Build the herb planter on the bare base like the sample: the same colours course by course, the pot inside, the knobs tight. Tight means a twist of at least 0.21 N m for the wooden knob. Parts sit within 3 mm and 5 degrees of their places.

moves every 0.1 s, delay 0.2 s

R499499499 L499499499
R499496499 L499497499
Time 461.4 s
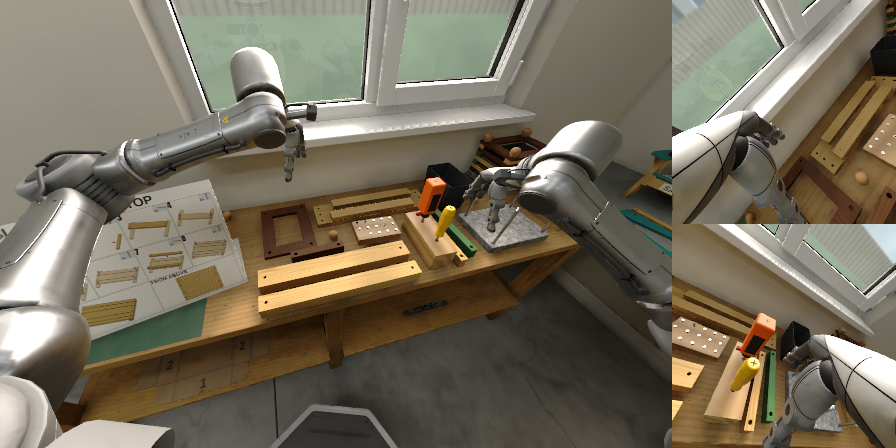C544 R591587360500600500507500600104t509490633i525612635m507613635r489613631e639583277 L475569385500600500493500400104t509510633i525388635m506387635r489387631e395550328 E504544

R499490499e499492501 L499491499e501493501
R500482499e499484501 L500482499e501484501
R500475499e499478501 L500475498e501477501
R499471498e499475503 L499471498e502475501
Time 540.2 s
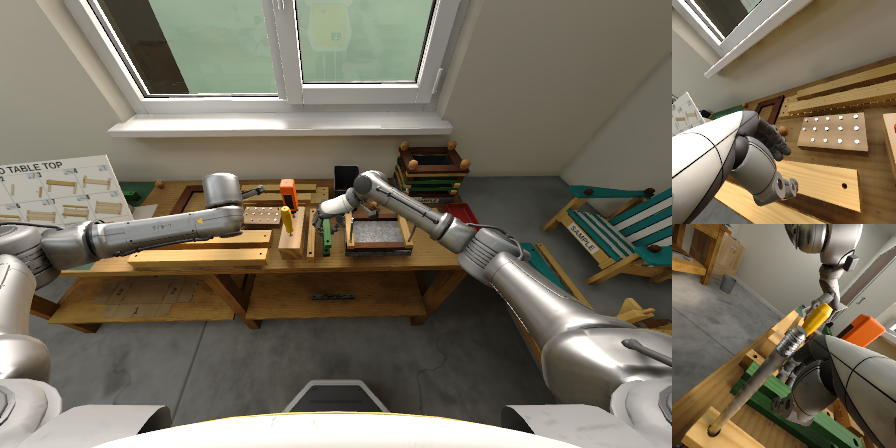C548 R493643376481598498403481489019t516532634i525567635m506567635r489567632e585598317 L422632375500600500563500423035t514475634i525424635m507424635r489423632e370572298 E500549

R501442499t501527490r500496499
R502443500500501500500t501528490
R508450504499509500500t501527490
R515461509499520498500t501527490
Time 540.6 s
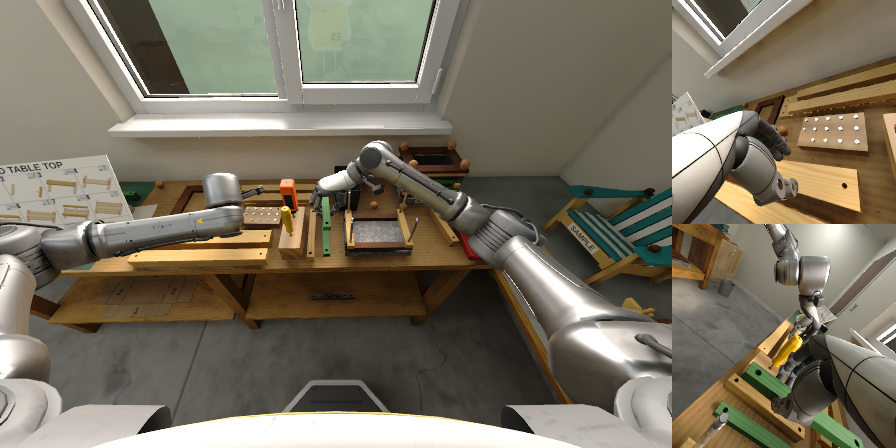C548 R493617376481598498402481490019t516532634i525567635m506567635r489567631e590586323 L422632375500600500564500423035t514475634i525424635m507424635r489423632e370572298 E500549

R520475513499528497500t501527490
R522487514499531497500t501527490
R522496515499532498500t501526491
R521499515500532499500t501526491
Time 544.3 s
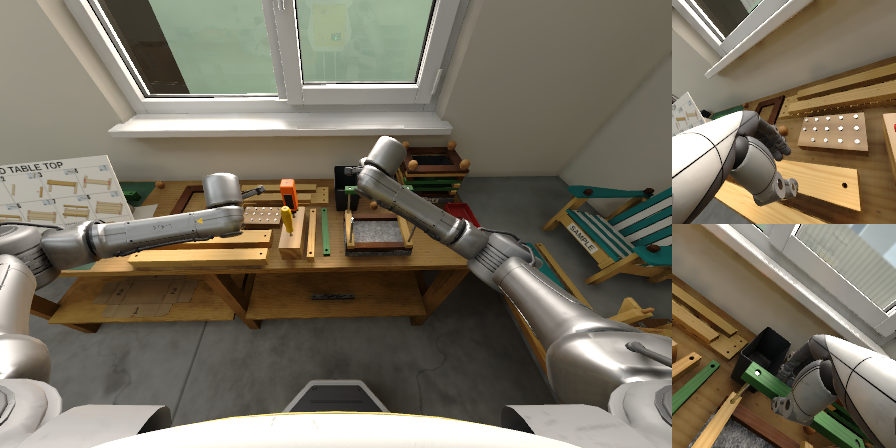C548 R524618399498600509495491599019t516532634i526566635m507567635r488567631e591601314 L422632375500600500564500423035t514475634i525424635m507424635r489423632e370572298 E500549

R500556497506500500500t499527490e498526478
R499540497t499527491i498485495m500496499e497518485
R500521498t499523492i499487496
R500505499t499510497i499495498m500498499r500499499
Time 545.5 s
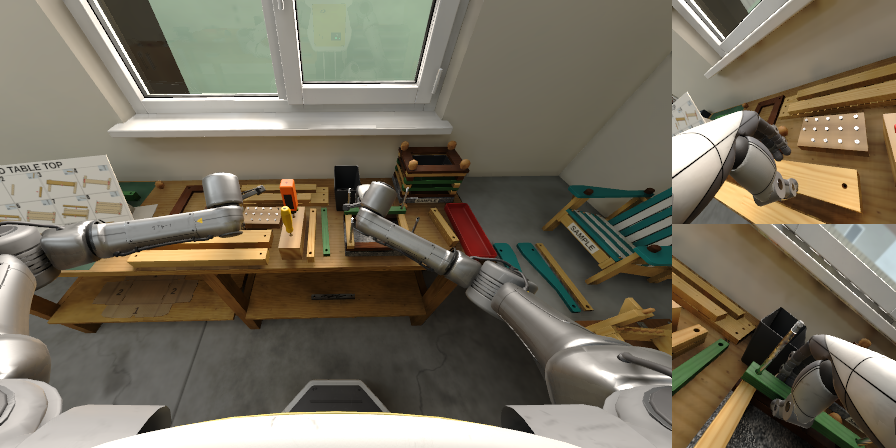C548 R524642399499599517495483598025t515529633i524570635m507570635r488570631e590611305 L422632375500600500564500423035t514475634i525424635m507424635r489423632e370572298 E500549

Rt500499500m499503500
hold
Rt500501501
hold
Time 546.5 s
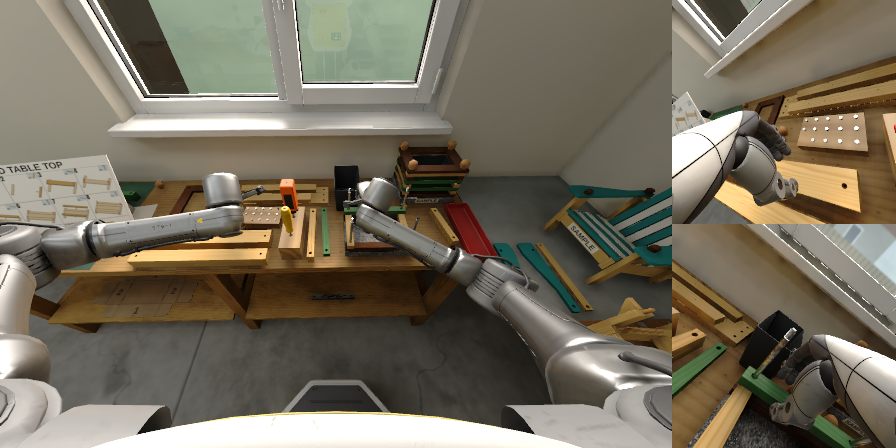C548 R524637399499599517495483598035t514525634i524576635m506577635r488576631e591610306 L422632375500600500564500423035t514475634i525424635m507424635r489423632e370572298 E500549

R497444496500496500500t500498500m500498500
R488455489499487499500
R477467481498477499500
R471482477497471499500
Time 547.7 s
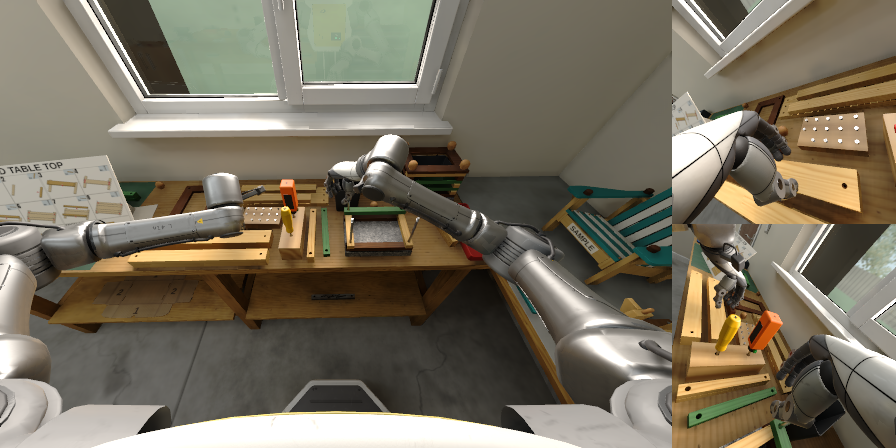C548 R501616381489599507420487558030t515528634i525574635m506574635r488574631e597593316 L422632375500600500564500423035t514475634i525424635m507424635r489423632e370572298 E500549

R490540491501468504500
R490539492501469504500
R490536492501472503500
R492526494501478503500
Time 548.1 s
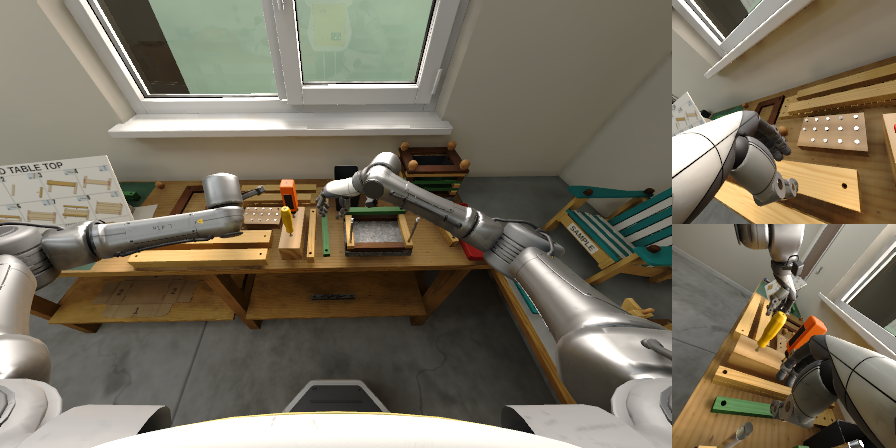C548 R497630378484599502404484523030t515528634i525574635m506574635r488574631e596592317 L422632375500600500564500423035t514475634i525424635m507424635r489423632e370572298 E500549

R495518495501485502500
R498509497501492501500
hold
hold
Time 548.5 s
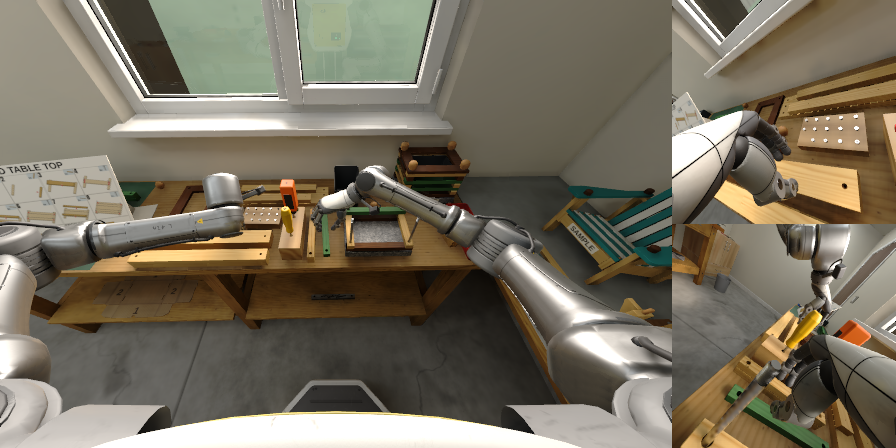C548 R493641376480598498402480491030t515528634i525574635m506574635r488574631e589593319 L422632375500600500564500423035t514475634i525424635m507424635r489423632e370572298 E500549

hold
R502509499
R502519500
R502529499500499500500
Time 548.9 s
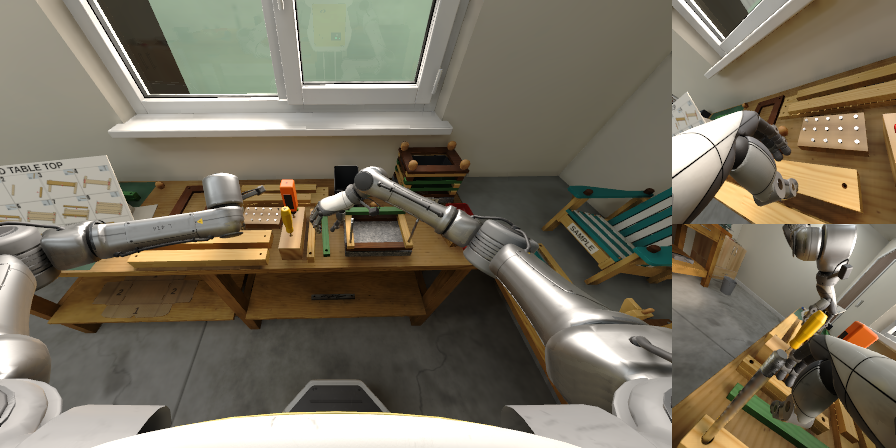C548 R493642376480598498403480488030t515528634i525574635m506574635r488574631e587594320 L422632375500600500564500423035t514475634i525424635m507424635r489423632e370572298 E500549

R501533500
R501529499
R501520499
R501509499
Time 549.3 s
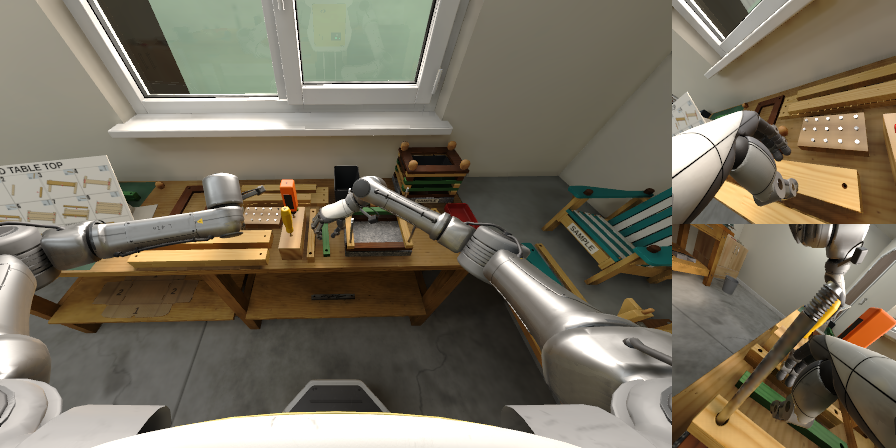C548 R493653376480598497403480487030t515528634i525574635m506574635r488574631e584598318 L422632375500600500564500423035t514475634i525424635m507424635r489423632e370572298 E500549

hold
Rt500502500i500497500m500497500r500497500
R500502499t500503501i500495500m500495500r500496500
Rr500496500
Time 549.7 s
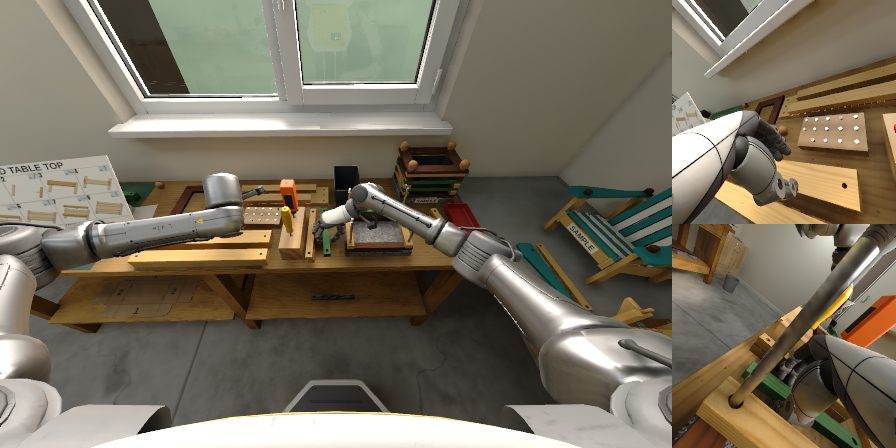C548 R493658376480598498403480487029t515529634i525574635m506573635r488574631e582600318 L422632375500600500564500423035t514475634i525424635m507424635r489423632e370572298 E500549

Rt500503500i499495500m500495500r500496500
Rt500499500i499495500m501500500r500496500
Rt501512497i499494498m500497499r500495500
Rt502524492i499489496m500494497r500498499
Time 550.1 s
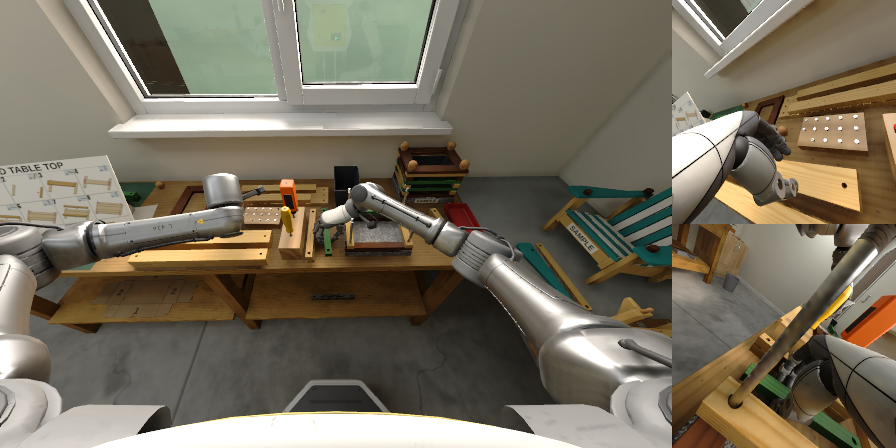C548 R493658376481598498403480487023t515530634i525569636m506569636r488569631e582600318 L422632375500600500564500423035t514475634i525424635m507424635r489423632e370572298 E500549

Rt504534487i498485494m499491496r500496499
Rt503532488
Rt503531488i498484494
Rt503531488
Rt503531488r501495498
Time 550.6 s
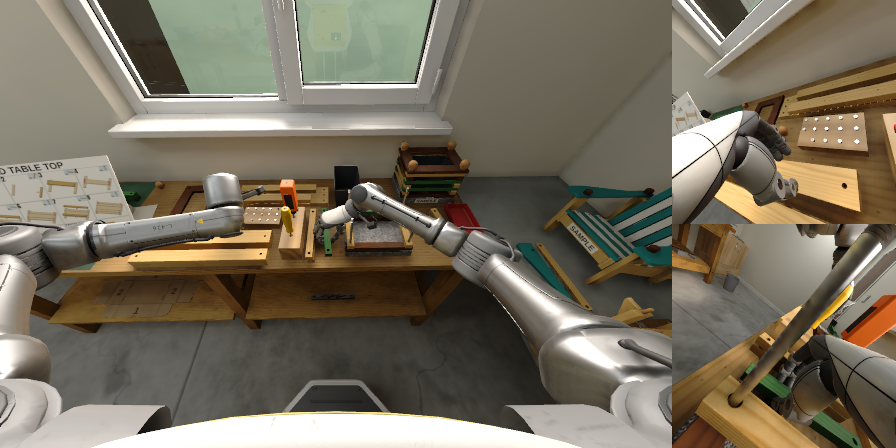C548 R493658376480598498403480487019t516533634i525567635m506568635r488568631e582600318 L422632375500600500564500423035t514475634i525424635m507424635r489423632e370572298 E500549

Rt503531488
R501494498t503531488
R501482498t503531488r500496499
R501465499t502531488
R501450499t502531488
R501442499t502530488e512475512
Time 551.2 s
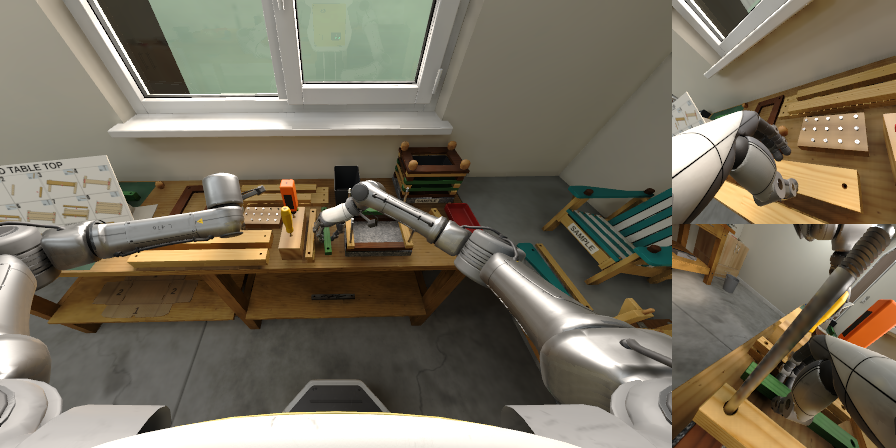C548 R493654376480598498403480487019t516533634i525568635m506568635r489567631e584599317 L422632375500600500563500423035t514475634i525424635m507424635r489423632e370572298 E500549

R501440499t502530488e511472513
R501440499t502530488
R502440498499501500500t502530488
R506441498499506500500t502530488
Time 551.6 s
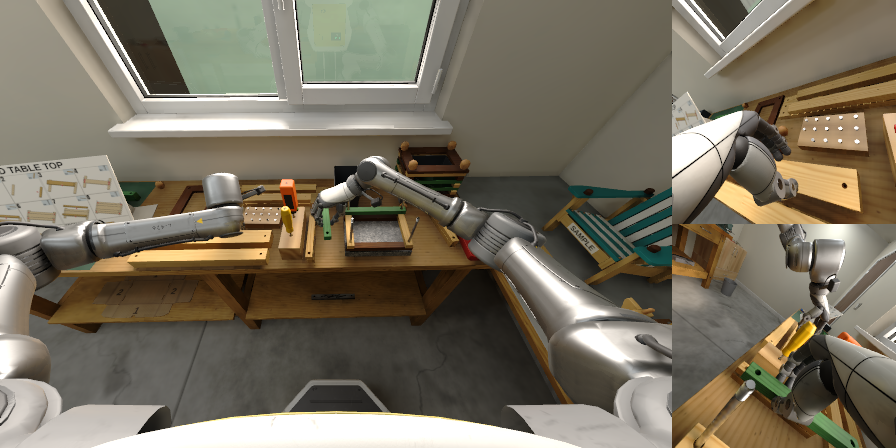C548 R493631376480598498403480488019t516533634i525567635m506568635r489567631e589590321 L422632375500600500564500423035t514475634i525424635m507424635r489423632e370572298 E500549

R511444495499514499500t502530488
R516453494499522498500t502530488
R520467492499528497500t502530488
R522482492499531497500t502530488
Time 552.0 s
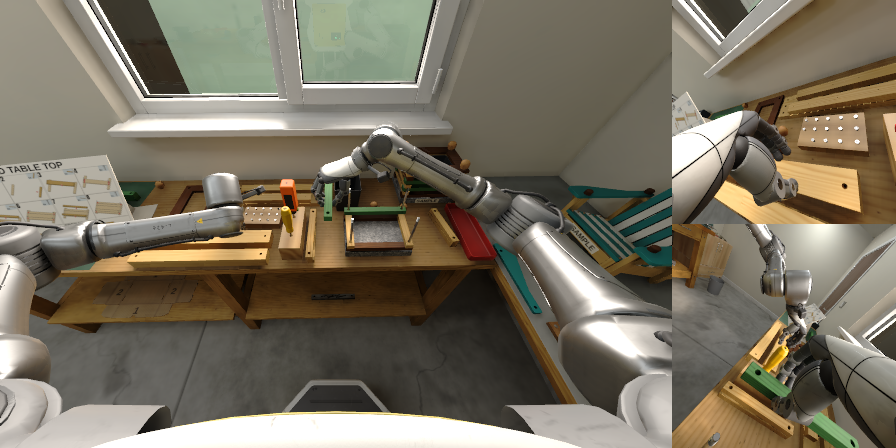C548 R497606375482598500402482505019t516533634i525567635m506568635r489567631e599578323 L422632375500600500563500423035t514475634i525424635m507424635r489423632e370572298 E500549

R522492491499533498500t502530488
R522498491500533499500t501530488r500495499
R522502491500533499500t501530488
R522504492501532499500t501530488m500492497
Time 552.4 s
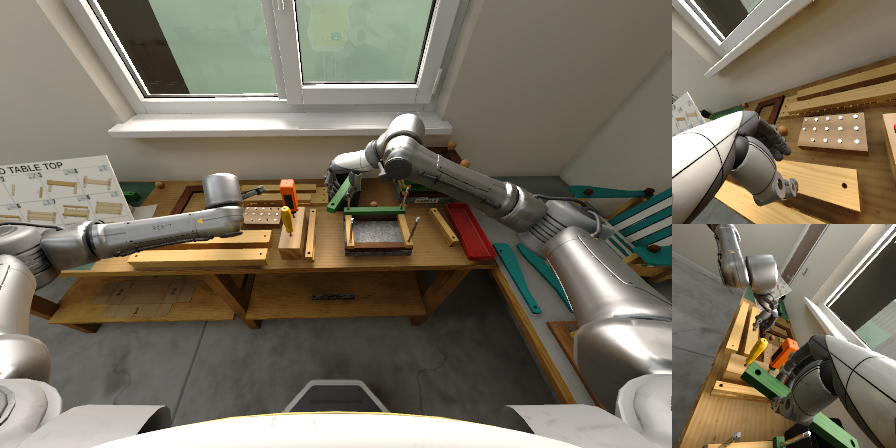C548 R505601373486599506411485543019t516533634i525567635m506568635r489567631e607577319 L422632375500600500564500423035t514475634i525424635m507424635r489423632e370572298 E500549

R521506492501533499500t501530488r500495498
R521508492501533499500t501530488
R521509491502533500500t501530488
R521510492502532500500t501530488
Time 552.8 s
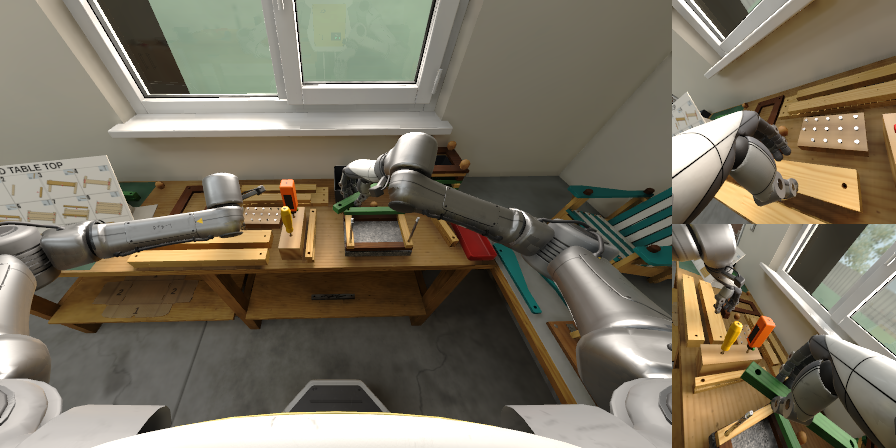C548 R514603370491599512439485578019t516533634i525567635m506568635r489567631e611585312 L422632375500600500563500423035t514475634i525424635m507424635r489423632e370572298 E500549

R521512492502530501500t501530488
R518512493502526500500t501530488
R513510494502520500500t501530488
R508506496501512500500t501530488
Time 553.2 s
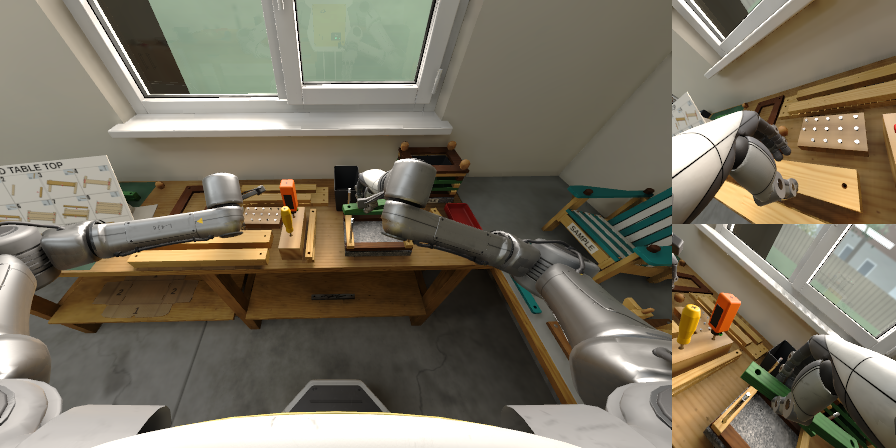C548 R523607367495598518478481596019t516533634i525567635m506568635r489567631e609595308 L422632375500600500564500423035t514475634i525424635m507424635r489423632e370572298 E500549

R504504498500505499500t501530488
Rt500530488
Rt500530488
Rt500530488m500492497
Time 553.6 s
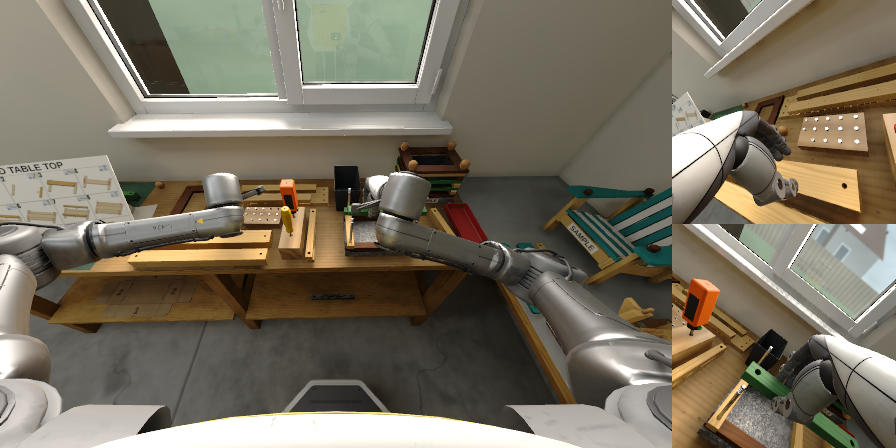C548 R526609367498598520493480598019t516533634i525567635m506568635r489567631e606600306 L422632375500600500564500423035t514475634i525424635m507424635r489423632e370572298 E500549

R499502497500501499500t500530488
R498507493500502499500t500530488
R498510492499502499500t500530488
R499511495t500530488i498485494
R500508498t500530488
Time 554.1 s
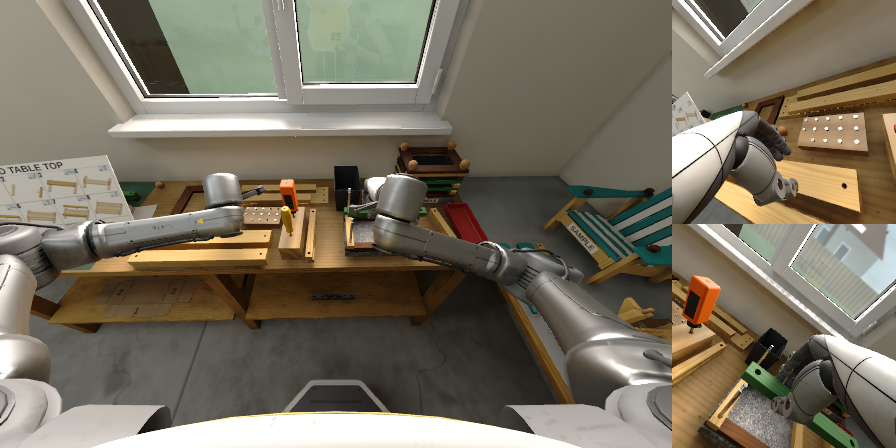C548 R525610366499598520494480598019t516533634i525567635m506568635r489567631e605601306 L422632375500600500564500423035t514475634i525424635m507424635r489423632e370572298 E500549

R501504499t500530488
Rt500530488
Rt500530488
Rt500530488
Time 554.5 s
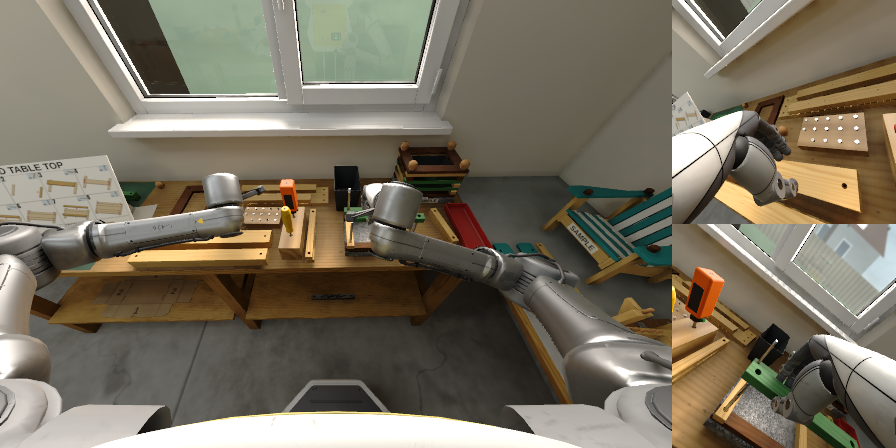C548 R525614365500598519495481598019t516533634i524568635m506568635r488567631e604603305 L422632375500600500564500423035t514475634i525424635m507424635r489423632e370572298 E500549

R500500499498500500500t499530488
R500502501494500500500t499530488
R500504502493500500500t499530488
R500506501t499530488
R502506500t499530488i499485495
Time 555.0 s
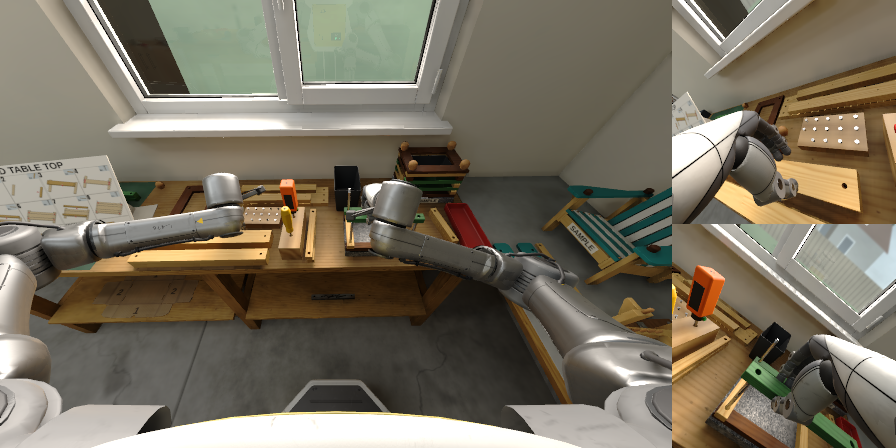C548 R525615365500599514495486599019t516533634i524568635m506568635r488567631e603602306 L422632375500600500564500423035t514475634i525424635m507424635r489423632e370572298 E500549

R504504499500500500500t499530488
R505514499501500500500t499530488
R501534497505500500500t499530488e506515482
R500551497506500500500t499530488e506522474
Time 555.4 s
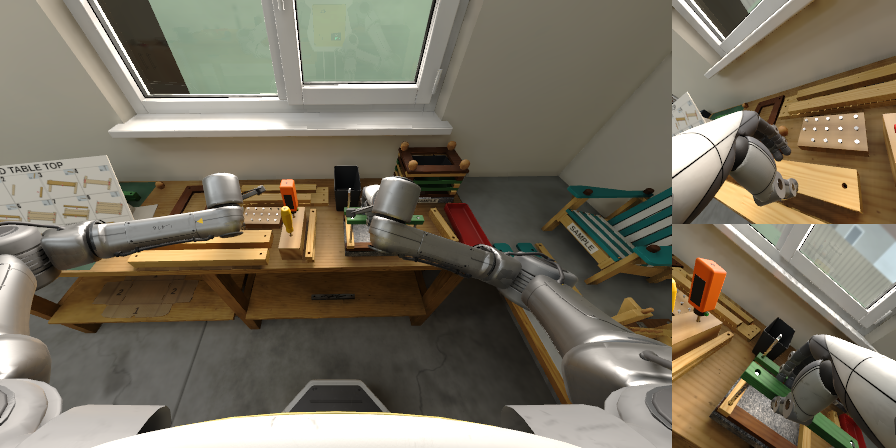C548 R525617365500599512494488599019t516533634i525567635m506567635r489567631e604603305 L422632375500600500564500423035t514475634i525424635m507424635r489423632e370572298 E500549

R500558497505500500500t499530488e503524472
R499546497504500501500t499530488e501519478
R499527497t499530488
R500510498t499516496i499492498m500496499r500498499
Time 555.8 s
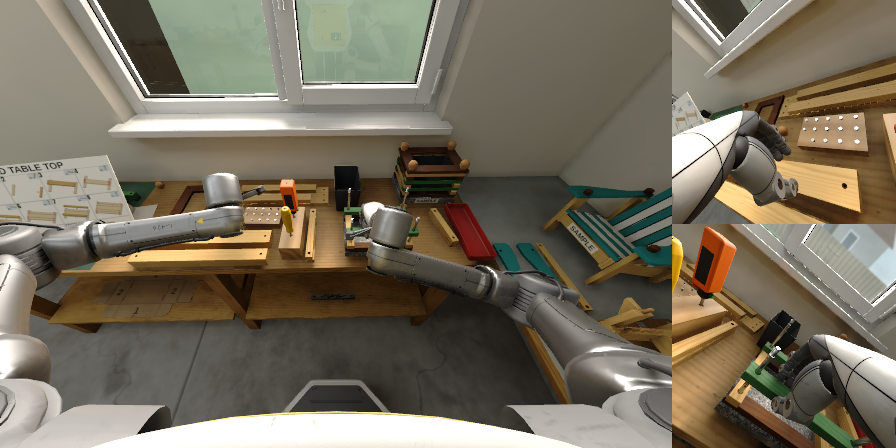C548 R525637365501598518495482598019t516533634i525567635m506567635r489567631e605612295 L422632375500600500564500423035t514475634i525424635m507424635r489423632e370572298 E500549

Rt500499500i500499500m500499500r500499500
Ri500501500m500501500r500501500
hold
Rt500500499i500501500m500501500r500501500
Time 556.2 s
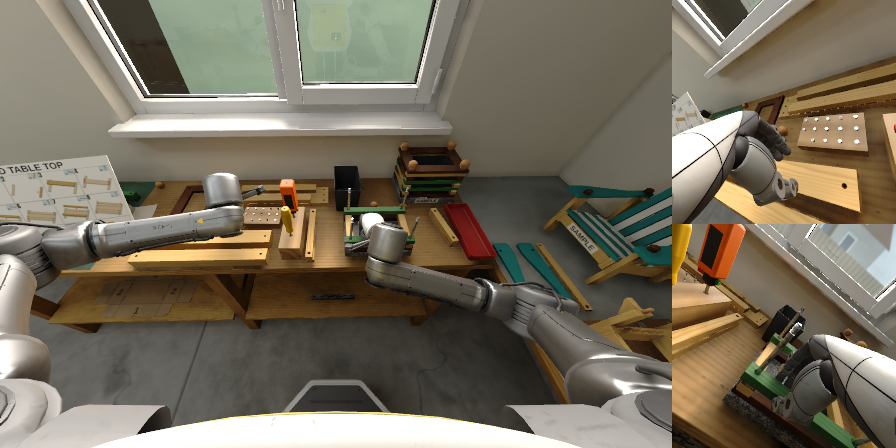C548 R525641364500598520495480598021t515532634i525568635m507568635r489567631e606613293 L422632375500600500564500423035t514475634i525424635m507424635r489423632e370572298 E500549

Rm500501500r500501500
Rt499497500i500504500m500504500r500504500
Ri500504499
Ri500502499r500504500
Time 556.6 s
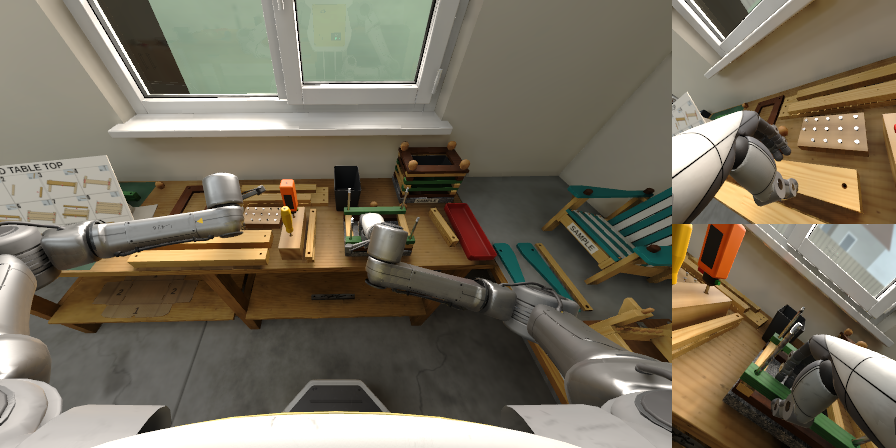C548 R525641364500598520495480598024t515530633i525570635m507570636r488569631e606613293 L422632375500600500564500423035t514475634i525424635m507424635r489423632e370572298 E500549

Ri499500500
Ri500500501
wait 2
R501487499500499500500
R505473500499497499500t500499500i500502500m500502500r500502500
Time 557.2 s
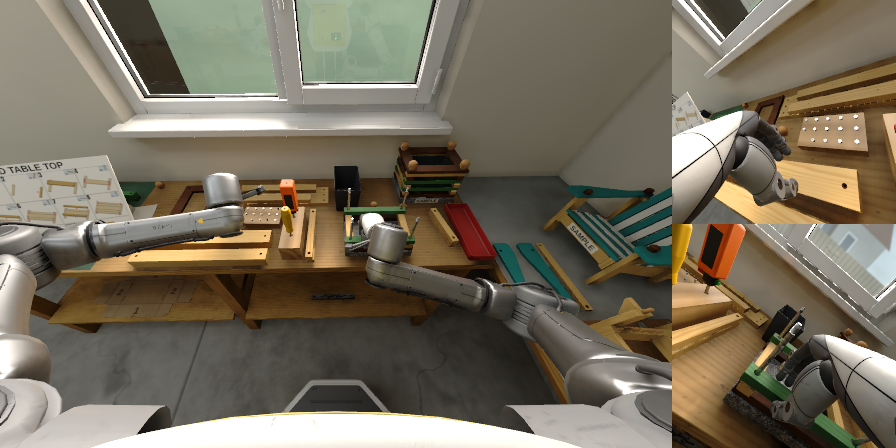C548 R525641364500598520495480598030t515527634i525573636m507573636r488574631e606613293 L422632375500600500564500423035t514475634i525424635m507424635r489423632e370572298 E500549

R517460502498489498500t500497500i500503500m500503500r500504500
R529455503498480496500m500503500e545453509
R537453503497474496500
R540453503497471496500
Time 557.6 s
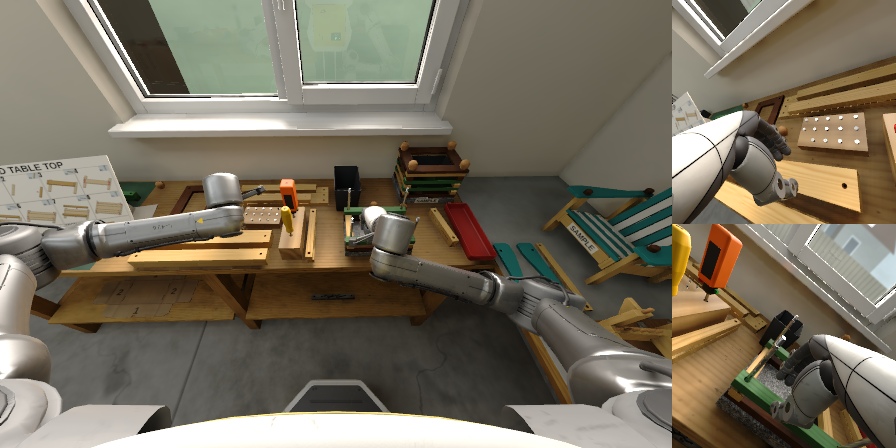C548 R529630365500598518484482597034t514526634i525576636m507576636r488576631e616603296 L422632375500600500563500423035t514475634i525424635m507424635r489423632e370572298 E500549

R543456504496470496500
R546461505496470496500
R552472505496470497500
R557483506496470497500
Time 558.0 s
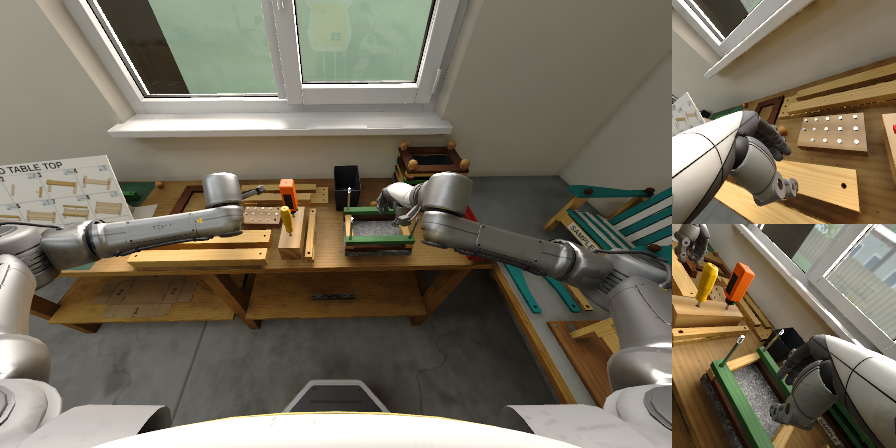C548 R545612367501599513446489584036t514525634i525576636m507577636r488578631e636574293 L422632375500600500563500423035t514475634i525424635m507424635r489423632e369572298 E500549

R561492507497470498500
R561498508497471498500
R557509507496470498500
R550521506496468498500
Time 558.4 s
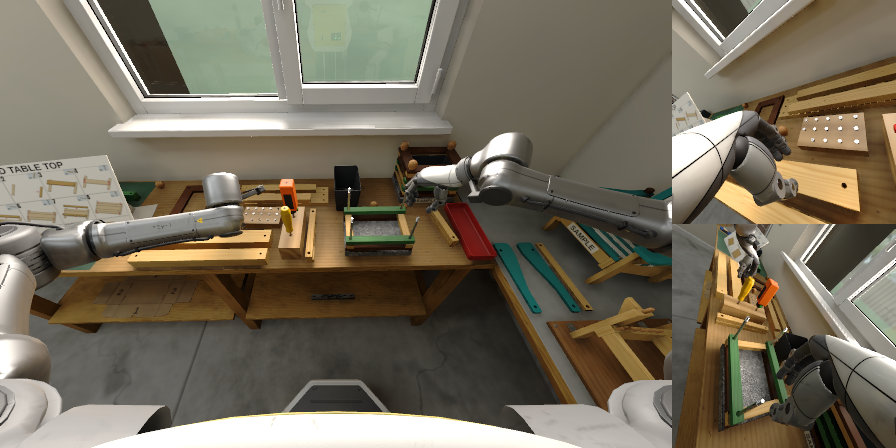C548 R564607369501600509419495558036t514525634i525576636m507577636r488578631e645555286 L422632375500600500563500423035t514475634i525424635m507424635r489423632e369572298 E500549

R537536504496468499500
R526548503496469499500
R519554501496471499500
R516553501497473499500
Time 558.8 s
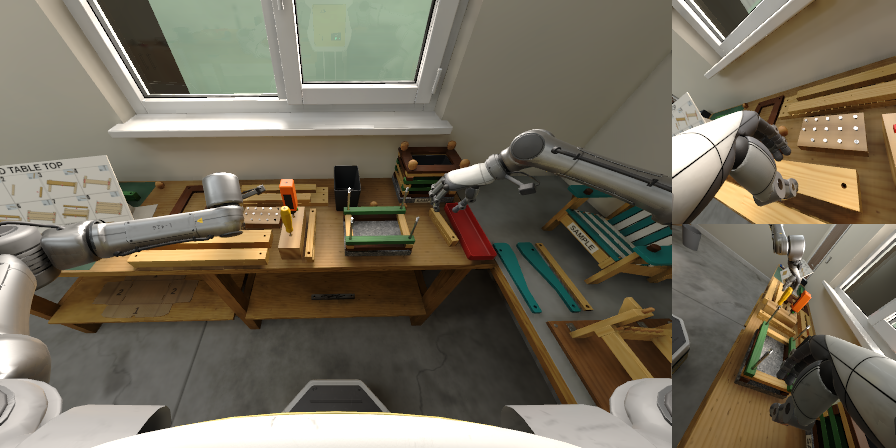C548 R586617371499600505401499514036t514525634i525576636m507577636r488578631e642558290 L422632375500600500563500423035t514475634i525424635m507424635r489423632e369572298 E500549

R512542500498479499500
R508529500498485499500
R504515499
hold
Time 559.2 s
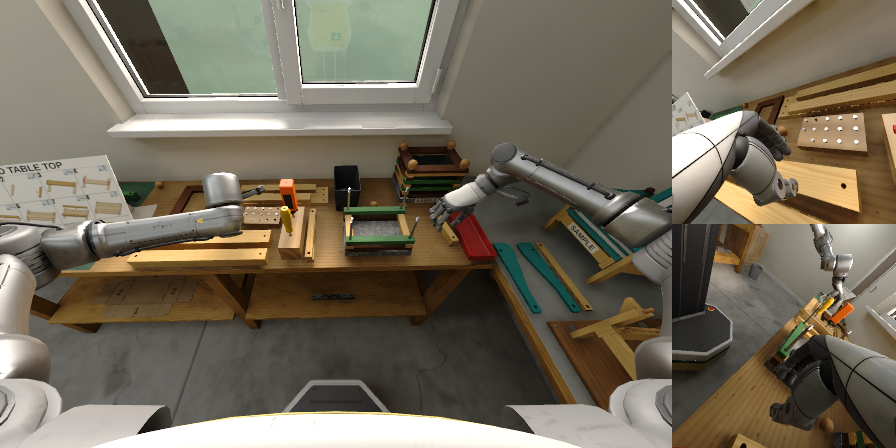C548 R591635372498600501402498483036t514525634i525576636m507577636r488578631e636567296 L422632375500600500564500423035t514475634i525424635m507424635r489423632e369571298 E500549

R500500498500500499500
hold
R500499499
hold
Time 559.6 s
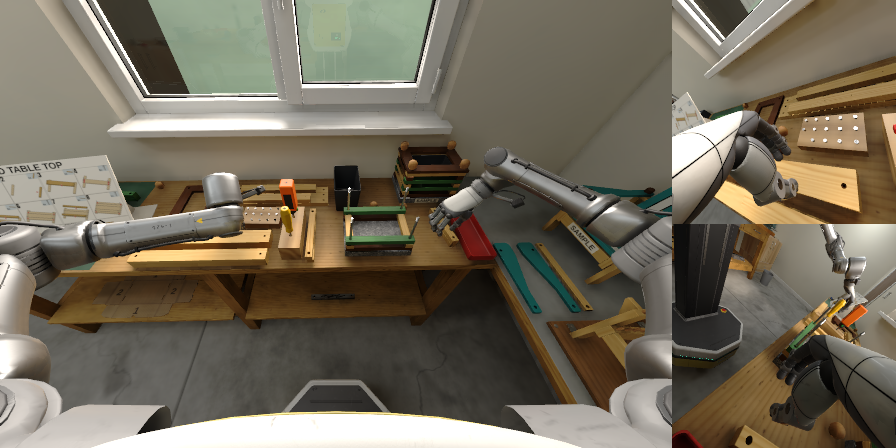C548 R592639372499600500403499476036t514525634i525576636m507577636r488578631e633569299 L422632375500600500564500423035t514475634i525424635m507424635r489423632e369572298 E500549

R499499500
R499499500
hold
hold
B501499500
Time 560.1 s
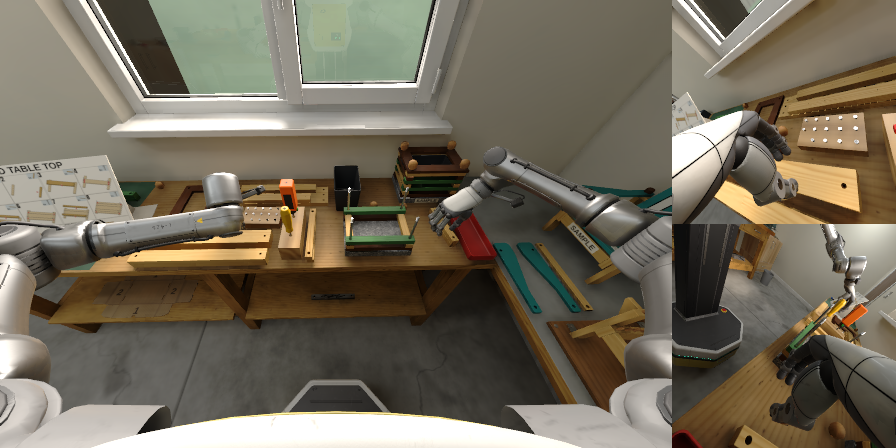C548 R592639372499600500403499476036t514525634i525576636m507577636r488578631e633569299 L422632375500600500564500423035t514475634i525424635m507424635r489423632e369571298 E500549

B507494501
B519484503
B531475505
B536470506
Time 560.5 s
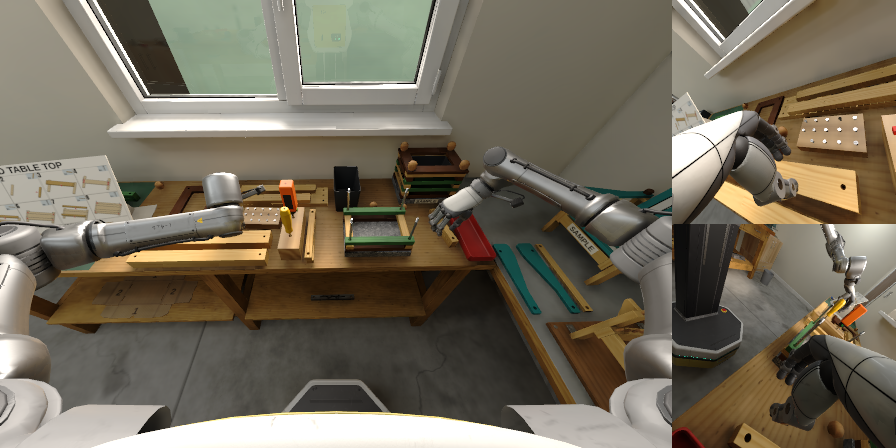C548 R593638373500600500403500476036t514525634i525576636m507577636r488578631e635570301 L422632376500600500563500423035t514475634i525424635m507424635r489423632e371572300 E500549

B533472505
B523480503
hold
hold
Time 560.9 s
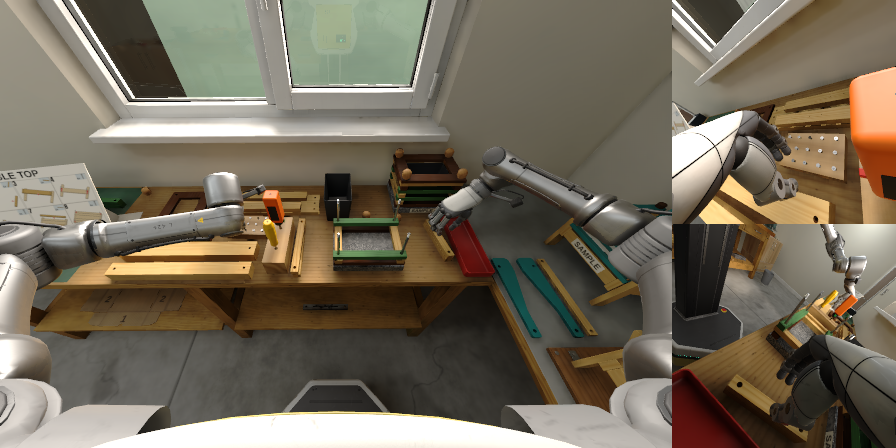C549 R592640371499600499403498476036t514525634i525576636m507577636r488578631e631569297 L421632374500600499564500423035t514475634i525424635m507424635r489423632e368571296 E500549

hold
hold
hold
hold
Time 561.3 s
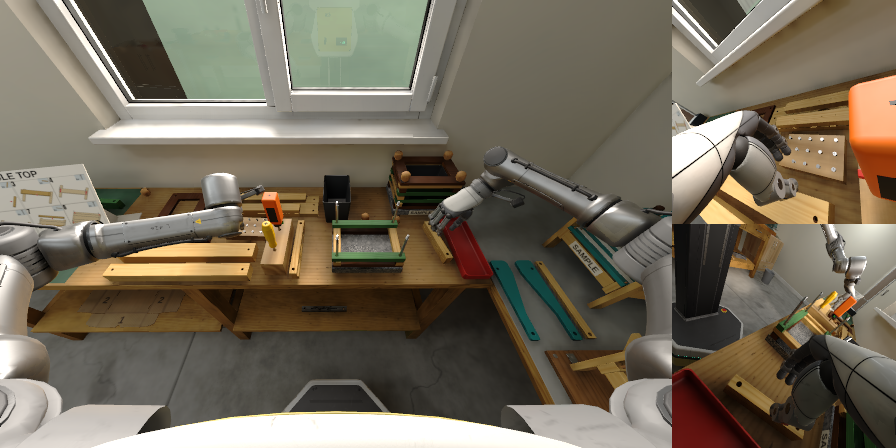C548 R593638372500600500403500476036t514525634i525576636m507577636r488578631e635569300 L422632375500600500564500423035t514475634i525424635m507424635r489423632e370571299 E500549

hold
hold
hold
hold
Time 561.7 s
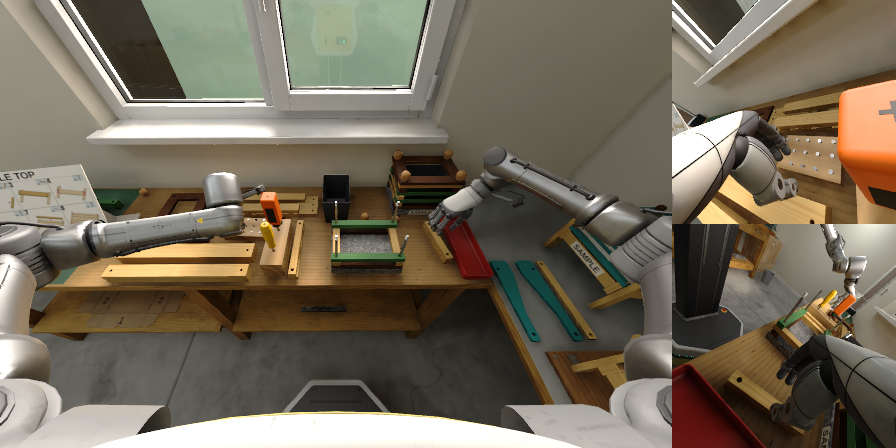C548 R592639372499600500403499476036t514525634i525576636m507577636r488578631e633569299 L422632375500600500564500423035t514475634i525424635m507424635r489423632e369571298 E500549

R500509500
R499518500
R498528499500500499500
R499531500t500502500i500498500m500498500r500499500
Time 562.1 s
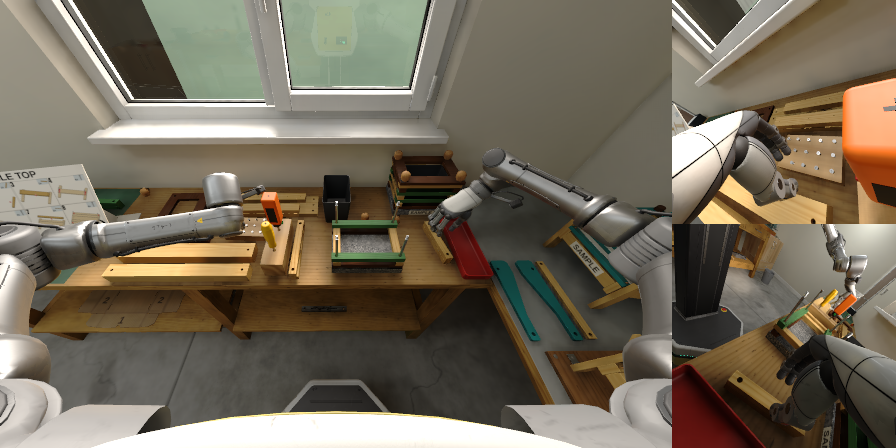C548 R592642372499600499403499476036t514525634i525576636m507577636r488578631e632571299 L422632375500600500564500423035t514475634i525424635m507424635r489423632e369572298 E500549

R499528499t501505500i500494500m500494500r500495500
R500519499t501508501i500491500m500491500r500492500
R500509499t502509501i500494500m500494500r500490500
R500502499t501504500i500494500m500494500r500496500
